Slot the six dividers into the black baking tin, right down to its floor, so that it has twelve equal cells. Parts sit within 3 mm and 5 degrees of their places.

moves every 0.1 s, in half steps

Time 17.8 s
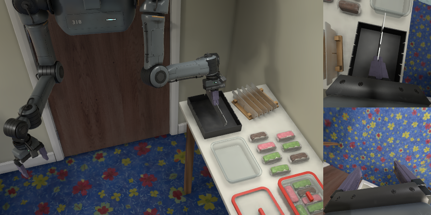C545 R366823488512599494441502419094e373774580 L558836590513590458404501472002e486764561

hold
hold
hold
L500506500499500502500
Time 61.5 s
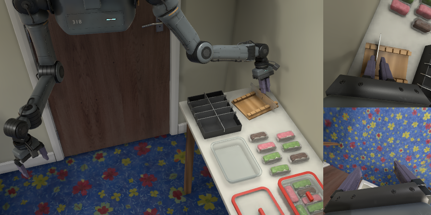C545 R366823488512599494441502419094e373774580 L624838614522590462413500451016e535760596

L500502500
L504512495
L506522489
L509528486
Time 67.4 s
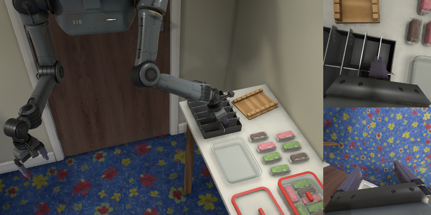C545 R366823488512599494441502419094e373774580 L570848572542590512528500404001e478747542

hold
hold
L500500500500500500515
hold
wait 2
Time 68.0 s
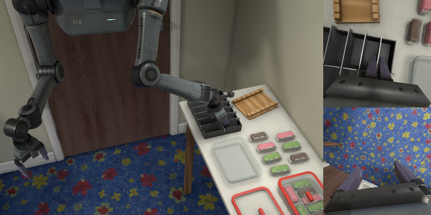C545 R366823488512599494441502419094e373774580 L570848572542590512528500404016e478747542

hold
hold
hold
hold
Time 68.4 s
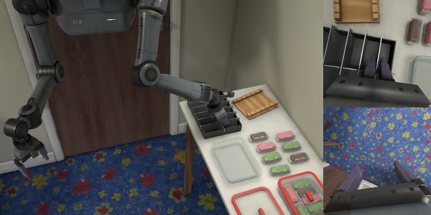C545 R366823488512599494441502419094e373774580 L570848572542590512528500404016e478747542

L500484500
L500468500
L501456498
L498450499500500500540
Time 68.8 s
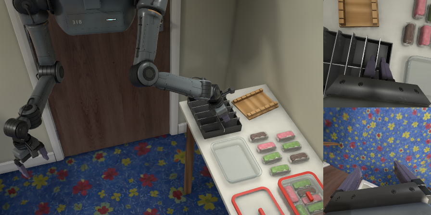C545 R366823488512599494441502419094e373774580 L570840572543590512528500404016e477745540

L494444500500500500540e496462472
L487440502500500500540e505444458
L474440504500500500540e499434456
L460444508500500500540e492430460
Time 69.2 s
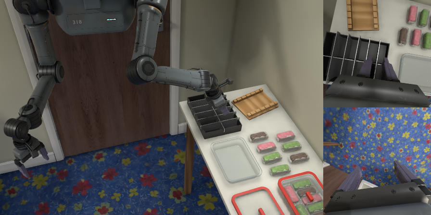C545 R366823488512599494441502419094e373774580 L566827573543590512528499404039e476734532

L453446510500500500529e491426462
L456450507e494428467
L467462504e496444478
L480478504e500466487
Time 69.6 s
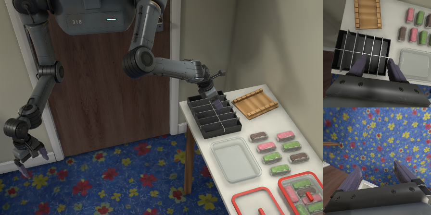C545 R366823488512599494441502419094e373774580 L558818574543590511527499404060e474719525

L491490503
hold
hold
hold
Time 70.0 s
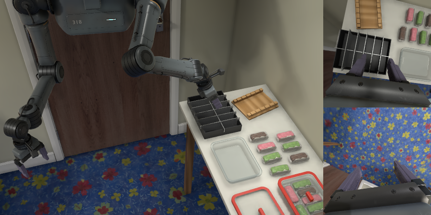C545 R366823488512599494441502419094e373774580 L557817575543590512528499404060e474717524

hold
hold
hold
hold
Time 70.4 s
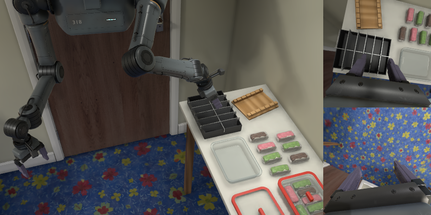C545 R366823488512599494441502419094e373774580 L557817575543590512528499404060e474717524

hold
hold
hold
hold
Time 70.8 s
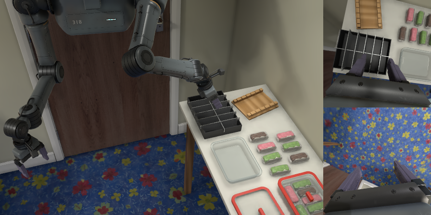C545 R366823488512599494441502419094e373774580 L557817575543590512528499404060e474717524

done
